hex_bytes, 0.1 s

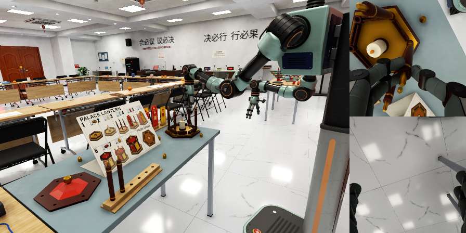R 592 421 1443, 0 100 0, -76 0 -65, 126, tips 0 -75 146, 12 74 147, -12 74 147. L 83 294 1221, -2 100 6, 33 6 -94, 6, tips 0 11 144, 12 -12 146, -12 -11 146. Base. Camera 1249, -1 28 96, 100 3 0

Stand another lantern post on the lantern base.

8008008008008008000008008008008008008008008008008037FD8137FA7FC7F2FFF800800800800800800800800800800800800
